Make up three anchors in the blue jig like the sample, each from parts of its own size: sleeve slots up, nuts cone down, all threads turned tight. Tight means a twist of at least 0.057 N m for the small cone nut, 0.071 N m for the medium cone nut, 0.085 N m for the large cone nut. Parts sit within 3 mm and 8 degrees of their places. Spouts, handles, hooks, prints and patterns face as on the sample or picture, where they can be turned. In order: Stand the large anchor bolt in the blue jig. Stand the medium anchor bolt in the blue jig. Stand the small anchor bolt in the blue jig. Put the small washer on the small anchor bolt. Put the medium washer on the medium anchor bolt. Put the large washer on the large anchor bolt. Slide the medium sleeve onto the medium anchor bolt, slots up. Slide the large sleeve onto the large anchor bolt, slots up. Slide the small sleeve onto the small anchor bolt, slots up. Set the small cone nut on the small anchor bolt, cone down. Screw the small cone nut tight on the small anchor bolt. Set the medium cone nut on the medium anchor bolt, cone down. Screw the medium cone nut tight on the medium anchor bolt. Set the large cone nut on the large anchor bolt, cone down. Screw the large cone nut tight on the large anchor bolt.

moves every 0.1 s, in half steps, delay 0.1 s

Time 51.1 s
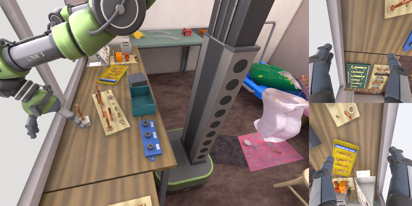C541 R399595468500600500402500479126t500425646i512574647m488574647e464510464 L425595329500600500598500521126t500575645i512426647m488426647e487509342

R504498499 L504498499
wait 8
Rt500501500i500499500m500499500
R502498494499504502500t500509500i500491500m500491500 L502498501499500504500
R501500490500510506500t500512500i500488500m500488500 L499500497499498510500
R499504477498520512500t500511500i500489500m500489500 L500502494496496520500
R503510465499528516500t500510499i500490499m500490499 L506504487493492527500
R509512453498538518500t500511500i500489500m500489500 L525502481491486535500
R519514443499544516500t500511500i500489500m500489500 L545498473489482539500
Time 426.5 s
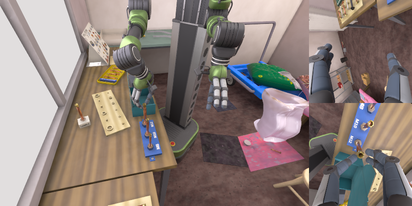C541 R493608377498600491439492422021t500482645i512520647m488520647e489522450 L559584348487571430513571569126t500575645i512426647m488426647e581536459

R497496497502338501500
R499496497502338501500m500499500
R499496496502338501500
R501496496504336501500t500499501
R502496494502336501500
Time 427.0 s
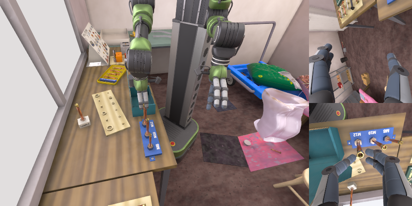C541 R493607375507600494540491409022t500481645i512520647m488519647e494516442 L559584348487571430513571569126t500575645i512426647m488426647e581536460

R503498497501336503500
R505498497501336503500
R506498500501338504500
R508498501499338504500
R508498503499338502500
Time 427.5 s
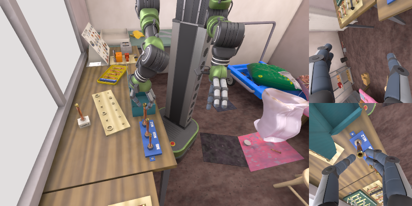C541 R494607374508600503599492492023t500480646i512520647m488519647e498524453 L559584348487571430513571569126t500575645i512426647m488426647e581536460

R507498504499338502500
R507496504499340502500
R506498506497354503500
R503498505497376503500
R501498504495416503500
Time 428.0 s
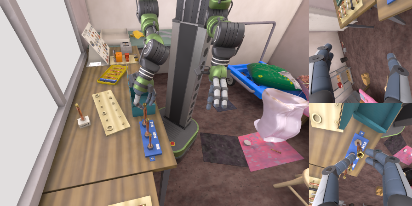C541 R496607374501600509559492580023t500480646i512520647m488519647e496532468 L559584348487571430513571569126t500575645i512426647m488426647e581536459

R499498502497452501500
hold
hold
hold
hold
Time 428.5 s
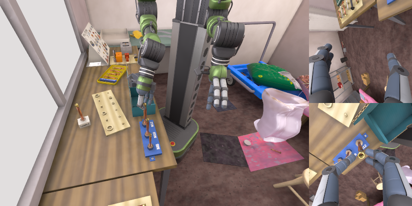C541 R496607374499600508541493591023t500480646i512520647m488519647e496534470 L559584348487571430513571569126t500575645i512426647m488426647e581536459

Rt500505500i500497501
Ri500494499
Rt500505500
Rt500505500i500493498
Ri500494498
Rt500503499i500494498
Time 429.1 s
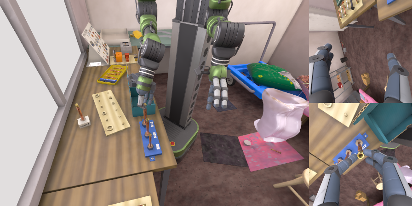C541 R496607374499600508542493591014t500486646i512514646m488519647e495534470 L559584348487571430513571569126t500575645i512426647m488426647e581536459

Rt500504498i500494498
Rt500506498
Rt500507497
Rt500507497
Rt500507497
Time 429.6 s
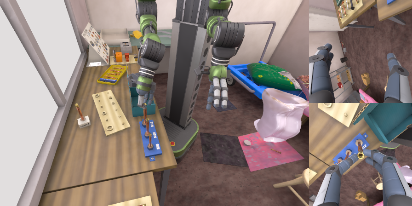C541 R496607374499600508542493591012t500488645i512514646m488519647e496534470 L559584348487571430513571569126t500575645i512426647m488426647e581536459

hold
hold
R499496502500530500500
R497496501499564497500
R496496499501606498500
R492496497500636500500
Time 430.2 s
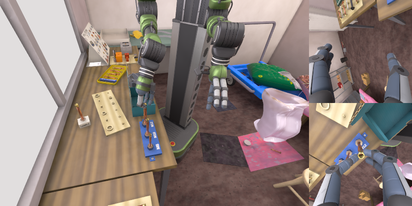C541 R496607374501600508557492582012t500488645i512515647m488519647e496532468 L559584348487570430513571569126t500575645i512426647m488426647e581536459

R490496499499654502500
R487496500499662502500
R489496503499664502500
R488496504501666503500
R489496509501666503500
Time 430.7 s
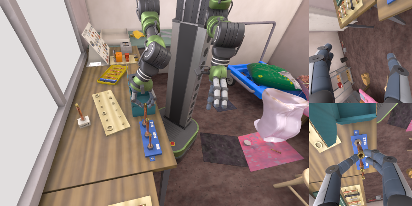C541 R494607374509600503599491495012t500488645i512515647m488519647e498524452 L559584348487571430513571569126t500575645i512426647m488426647e581536459

R490496511504666501500
R494496513504666501500
R496496513504666501500
R497496514502666501500
R499496515503666499500
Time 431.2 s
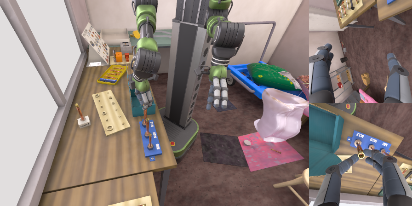C541 R493607375507600494541492409012t500488645i512515647m488519647e494516442 L559584348487571430513571569126t500575645i512426647m488426647e581536460

R501496515503666499500
R504496514503666499500
R506496513503666499500
R508496509501666496500
R510496508501666496500
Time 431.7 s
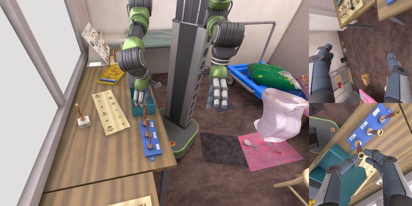C541 R494607376498600491437491422012t500488645i512515647m488519647e489523451 L559584348487571430513571569126t500575645i512426647m488426647e581536460

R511496506499666496500
R511498506501666496500
R511498504499666497500
R511496499499664497500
R511496497499658497500
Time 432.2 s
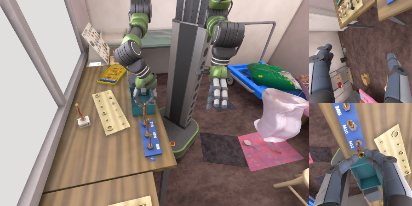C541 R495608377491600498402492520012t500488645i512515647m488519647e490532467 L559584348487571430513571569126t500575645i512426647m488426647e581536459

R508496494497638497500
R508496494496610499500
R506496496496572499500
hold
hold
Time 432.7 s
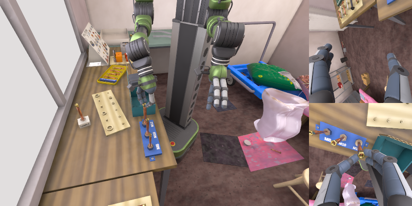C541 R496607376493600504445493583012t500488645i512515647m488519647e492535474 L559584348487571430513571569126t500575645i512426647m488426647e581536459

R499498502498506499500
hold
hold
R501498504500498500500t500499500i500495498
R501498504501492503500t500499500i500498499
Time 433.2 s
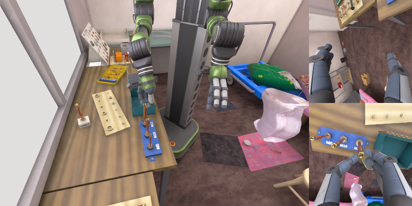C541 R496607376494600503449494586012t500488645i512515647m488519647e492535474 L559584348487571430513571569126t500575645i512426647m488426647e581536459

R500498506501466503500i500501500m500501500
R497498508501434503500t500499499i500503500m500503500
R495498509500396500500t500498499i500504500m500504500
R495498509501368498500t500497500i500504500m500503500
R496498507501350498500i500502500m500499500
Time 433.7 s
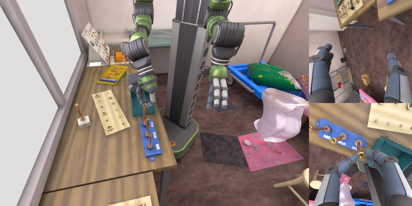C541 R496607377491600502422492562018t500485645i512517646m488522647e490534471 L559584348487570430513571569126t500575645i512426647m488426647e581536459

R494498504499342497500
R492498504499338497500
R493498502501338496500
R493496502503336497500t500497500m500499500
R494496500503338499500
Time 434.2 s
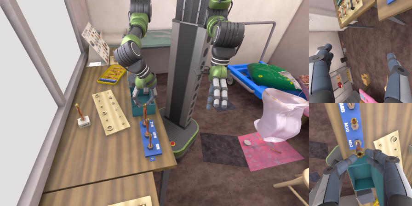C541 R494608377493600493407491464019t500483645i512519647m488520647e488526456 L559584348487571430513571569126t500575645i512426647m488426647e581536459

R494496500503338499500
R496496499503338499500
R497496497503338499500
R499496497504336499500
R499496496504336501500
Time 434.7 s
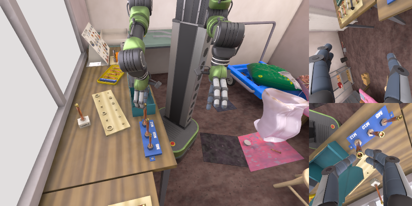C541 R493608376503600491487492401022t500480645i512519647m488520647e491517443 L559584348487571430513571569126t500575645i512426647m488426647e581536460

R501496496502336501500
R503498497502338501500
R503498497501338503500
R505498497501338503500
R504496499501338503500
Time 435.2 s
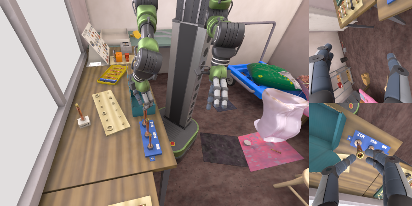C541 R493608374509600499581492442022t500480645i512519647m488520647e497520446 L559584348487571430513571569126t500575645i512426647m488426647e581536460

R506496500499336502500
R508498503499336502500
R507498504499336504500
R506498506499340504500
R506498506497354501500
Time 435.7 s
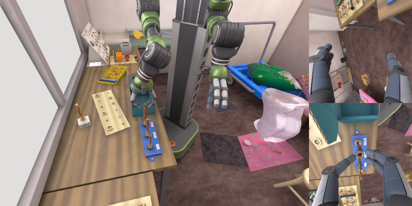C541 R495608374505600508589492545022t500480645i512519647m488520647e497530462 L559584348487571430513571569126t500575645i512426647m488426647e581536459

R504498506497376501500
R501498503496416501500
hold
R499498502497480501500
hold
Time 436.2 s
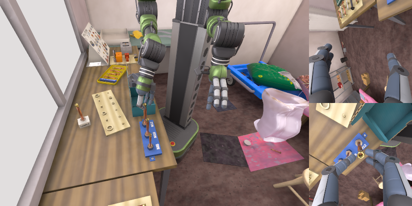C541 R496607374499600508543493590022t500480645i512519647m488520647e496534470 L559584348487571430513571569126t500575645i512426647m488426647e581536459

hold
hold
Rt500503501i500497501
Ri500495499
Rt500504501i500495499
Rt500505500i500494498
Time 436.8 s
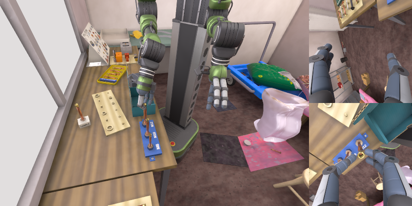C541 R496607374499600508541493591018t500483646i512516647m488520647e496534470 L559584348487571430513571569126t500575645i512426647m488426647e581536459

Ri500495499
Ri500495499
Rt500505499i500494499
Rt500507498
Rt500508497i500495498
hold
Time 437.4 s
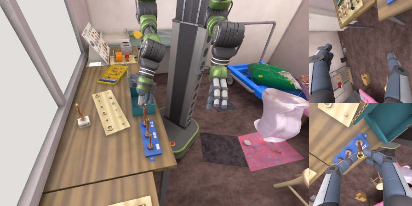C541 R496607374499600508541493591013t500487646i512514647m488520647e496534470 L559584348487571430513571569126t500575645i512426647m488426647e581536459

hold
R498498499501532498500
R496498499501566498500
R494498498501606498500
R492498499500634500500
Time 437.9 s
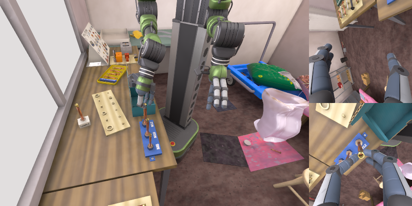C541 R496608374501600509557492582012t500488646i512515646m488520647e496532467 L559584348487570430513571569126t500575645i512426647m488426647e581536459

R490498499499652502500
R489498501501662503500
R489498503501664504500
R488498504501666503500
R489498507501666503500
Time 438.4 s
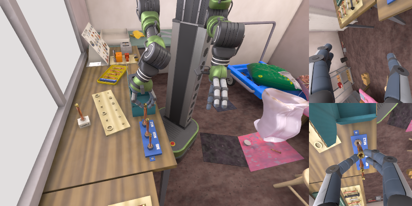C541 R494608374509600504600491495012t500488645i512515646m488520647e498523451 L559584348487571430513571569126t500575645i512426647m488426647e581536459

R491496509501666503500
R494496513503666503500
R495498515504666501500
R497498516504666501500
R499498515502666501500
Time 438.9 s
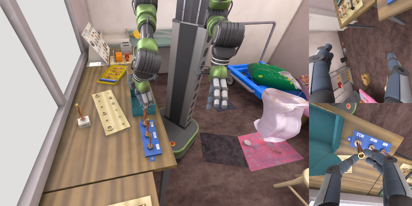C541 R493608375507600494541492409012t500488645i512515646m488520647e494515441 L559584348487571430513571569126t500575645i512426647m488426647e581536459

R502498513503666499500
R504498514503666499500
R506498513501666498500
R507498511501666498500
R509498509501666498500
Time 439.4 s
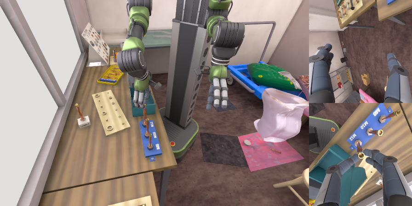C541 R494608376498600491438492422012t500488645i512515646m488520647e489523451 L559584348487571430513571569126t500575645i512426647m488426647e581536460

R510498508501666498500
R511498504501666498500
R512498502499666497500
R511498499499664497500
R509498497499658497500
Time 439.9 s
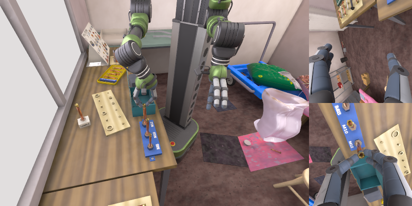C541 R495608377491600498402491520012t500488645i512515646m488520647e490532467 L559584348487571430513571569126t500575645i512426647m488426647e581536459

R508498496497638497500
R508498496496612499500
R506498496496574499500
hold
hold
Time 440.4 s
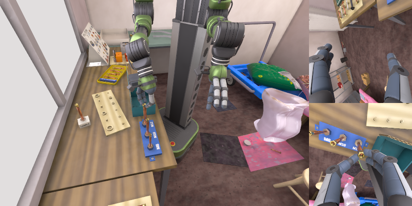C541 R496608376493600505446492584012t500488645i512515646m488520647e492535473 L559584348487571430513571569126t500575645i512426647m488426647e581536459

hold
hold
hold
R501496504500498500500t500499500i500495498
R501496504499492502500t500499500i500498499
R500496506499466502500i500501500m500501500
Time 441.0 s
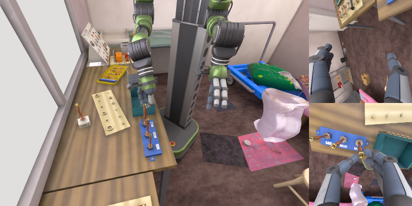C541 R496608376493600504449493586013t500487646i512515646m488520647e492535473 L559584348487571430513571569126t500575645i512426647m488426647e581536459

R497498508499434502500t500499499i500503500m500503500
R495498509500396500500t500498499i500504500m500504500
R495498509501368498500t500497500i500504500m500503500
R495498509501350498500i500502500m500499500
R494498506499340497500m500497500
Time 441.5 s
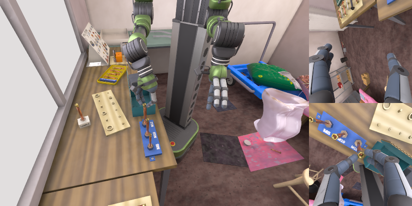C541 R495608377490600501412491547020t500484645i512519646m488523647e490533468 L559584348487570430513571569126t500575645i512426647m488426647e581536459

R494498504499338497500
R493498502501338496500
R493496502503338499500t500497500
R494496500503338499500m500499500
R494496500503336499500t500497500
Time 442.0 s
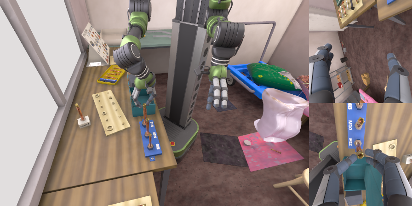C541 R494608377495600492417491445021t500482646i512519646m488520647e488525453 L559584348487571430513571569126t500575645i512426647m488426647e581536459

R494496498503338499500
R497496497504338499500
R499496496504338501500
R499496496504336501500
R501496496502336501500
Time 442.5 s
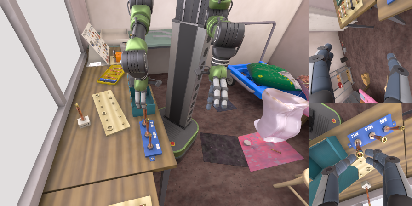C541 R493608375504600492509492401022t500480646i512519646m488519647e493516441 L559584348487571430513571569126t500575645i512426647m488426647e581536460

R503496497504336501500
R503498497501338503500
R505498497501338503500
R504498499501338503500
R506498500501336503500
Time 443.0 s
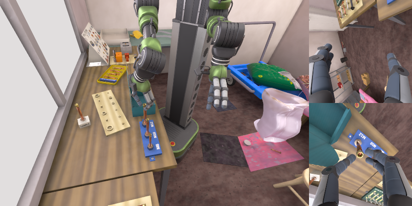C541 R494608374509600500592492461022t500480646i512519646m488519647e498522449 L559584348487571430513571569126t500575645i512426647m488426647e581536460

R508498503499336502500
R509498505499336502500
R507498504497340503500
R506496506497354503500
R503496505497376503500
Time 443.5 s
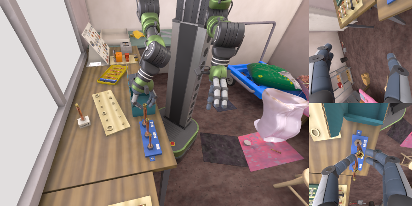C541 R496608374504600509578492562022t500480646i512519646m488519647e497531465 L559584348487571430513571569126t500575645i512426647m488426647e581536459

R501496504497416501500
R499498502
hold
hold
hold
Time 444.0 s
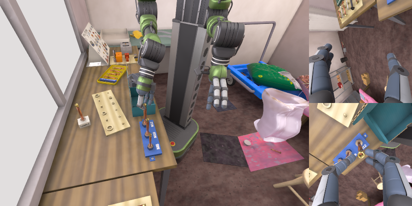C541 R496608374499600508542493590022t500480646i512519646m488519647e496533470 L559584348487571430513571569126t500575645i512426647m488426647e581536459

hold
Rt500504501i500497501
Ri500495500
Rt500505500i500495499
Rt500505499i500494498
Ri500494498
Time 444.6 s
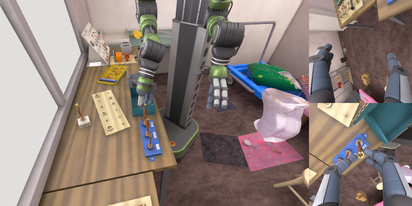C541 R496608374499600508542493591016t500484646i512515646m488519647e496533470 L559584348487571430513571569126t500575645i512426647m488426647e581536459

Rt500503500
Rt500505499i500494498
Rt500507499
Rt500508498
Rt500508497
Rt500506497
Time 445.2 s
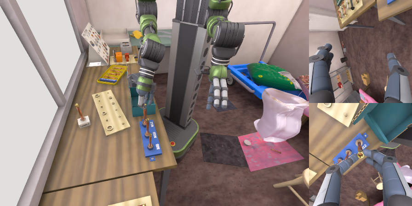C541 R496608374499600508542493591012t500488646i512515646m488519647e496533470 L559584348487571430513571569126t500575645i512426647m488426647e581536459

Rt500504498i500494498
hold
hold
R499498502500530500500
R497500501500564500500
R494500500500606500500
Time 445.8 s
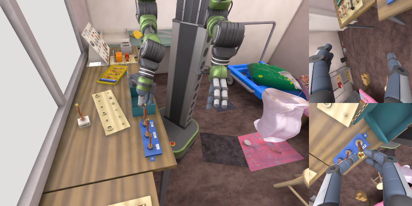C541 R496608374500600508547493588012t500488646i512515646m488519647e496533469 L559584348487570430513571569126t500575645i512426647m488426647e581536459

R492500499500634500500
R490498499499652502500
R489498501499662502500
R489498503499664504500
R488498504499666502500
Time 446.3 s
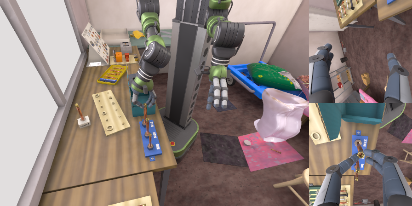C541 R495608374508600505598492517012t500488646i512515646m488519647e498526455 L559584348487571430513571569126t500575645i512426647m488426647e581536459

R489498507501666503500
R491498509501666503500
R494498513502666501500
R493498515502666501500
R497498516502666501500
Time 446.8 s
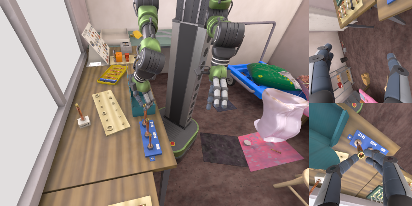C541 R493608375508600495560492420012t500488646i512515646m488519647e495517442 L559584348487571430513571569126t500575645i512426647m488426647e581536459

R499498515503666499500
R502498513503666499500
R504498514503666499500
R507498511501666498500
R509498511501666498500
